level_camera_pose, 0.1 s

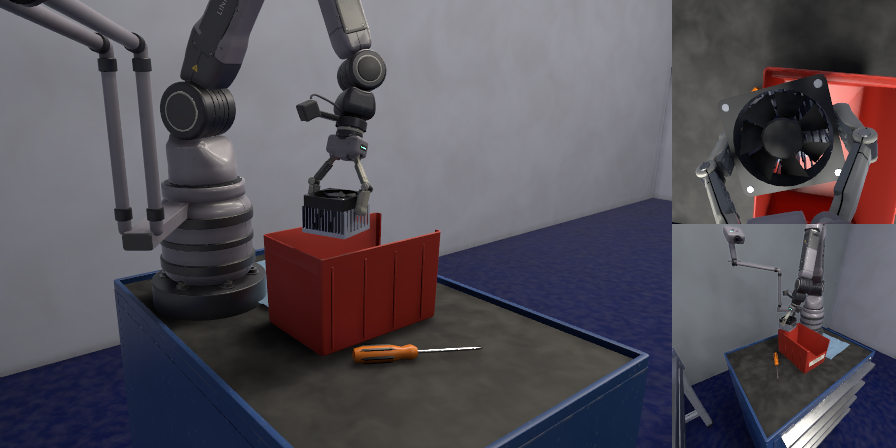R -2 189 796, -19 93 -30, -83 1 56, 72. Camera 404, 0 26 97, 100 1 0
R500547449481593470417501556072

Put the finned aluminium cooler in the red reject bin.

R497549459476593473424500565063
